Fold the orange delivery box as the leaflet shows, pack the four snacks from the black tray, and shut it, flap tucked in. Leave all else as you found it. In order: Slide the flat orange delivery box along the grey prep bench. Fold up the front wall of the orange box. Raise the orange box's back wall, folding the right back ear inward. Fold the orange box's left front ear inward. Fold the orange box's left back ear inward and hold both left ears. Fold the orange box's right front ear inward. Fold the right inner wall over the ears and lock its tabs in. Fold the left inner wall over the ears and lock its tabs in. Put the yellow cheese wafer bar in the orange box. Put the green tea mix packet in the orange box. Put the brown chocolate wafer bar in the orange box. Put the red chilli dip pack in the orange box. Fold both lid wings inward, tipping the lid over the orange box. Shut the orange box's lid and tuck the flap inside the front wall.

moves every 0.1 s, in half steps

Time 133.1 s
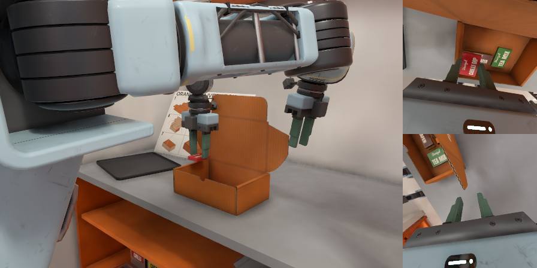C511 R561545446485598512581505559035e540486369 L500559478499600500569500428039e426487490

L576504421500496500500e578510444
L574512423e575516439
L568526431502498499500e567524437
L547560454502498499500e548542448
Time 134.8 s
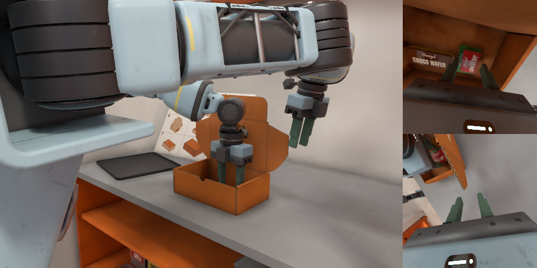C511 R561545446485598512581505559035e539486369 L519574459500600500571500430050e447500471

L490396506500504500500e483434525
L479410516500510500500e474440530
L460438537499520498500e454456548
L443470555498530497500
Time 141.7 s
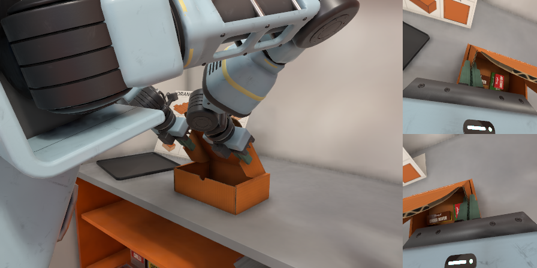C511 R529555447554565553568504427002e538473368 L492554484552565556575496434002e409486498

R493530485520492471500e510570505 L486528492527508483500
R494530487520494471500e509582504 L489528493529506482500
R494532490522496472500e510596496 L491530494528504480500
R493530493522498474500e504596495 L494528494525502480500
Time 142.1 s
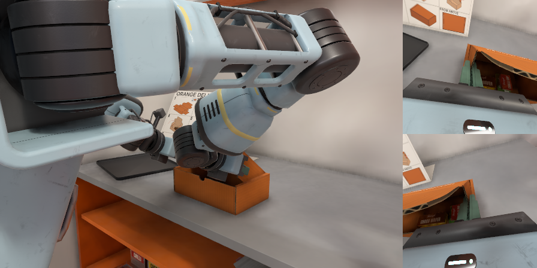C511 R528562444563543564571501430002e540490369 L490560482563543565572500430002e411496497

R497520495514498484500e500560496 L495518496515500486500e506542494
Le497520499
R499502498500500500500
hold
hold
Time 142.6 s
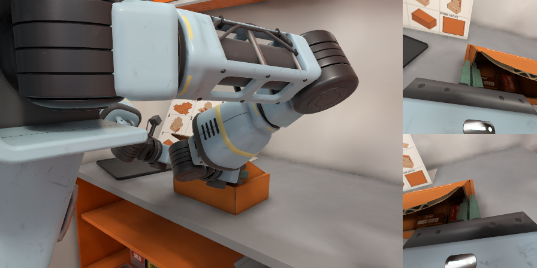C511 R527563444565538566571500430002e540497368 L489562482565537567572500430002e412501496

R500502500500500500516
hold
hold
hold
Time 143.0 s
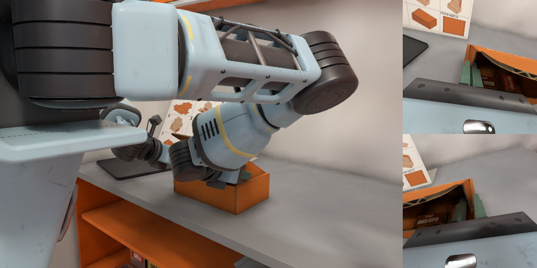C511 R527563444565538566571501430018e540498368 L489562482564538567572500430002e412501496

R497496495
R471482469e509518480
R455468441498500501503
R501468438491500508500
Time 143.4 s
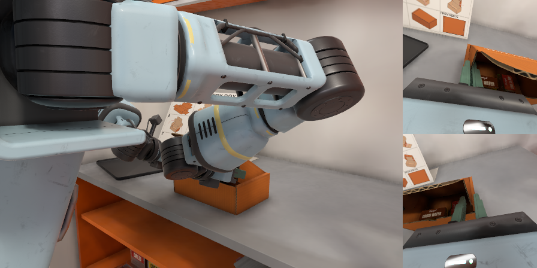C511 R522560437565539566571500430021e542499365 L489562482564538567572500430002e412501496

R556472450482502516500e541442415
R579474457476502522503e537430401
R571474462474502523500e527432407
R543476478476502525496e510436444
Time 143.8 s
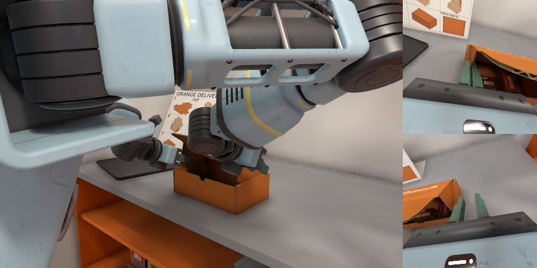C511 R534554428559555559571500429024e549486346 L489562482564538567572500430002e412501496

R513474494474502526492e499442477
R496474505474500526500e494450494
R488474507476500525496e490452506
R487476506474500523500e488460515
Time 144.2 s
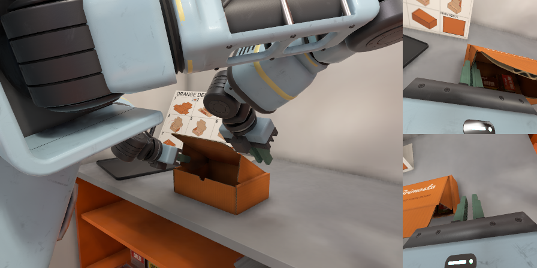C511 R536548428545577545571500429012e548475343 L489562482564538567572500430002e412500496

R487476506473502524497e489468516
R485474507474502526500e489470516
R485472507476500525500
R485472507474500526500
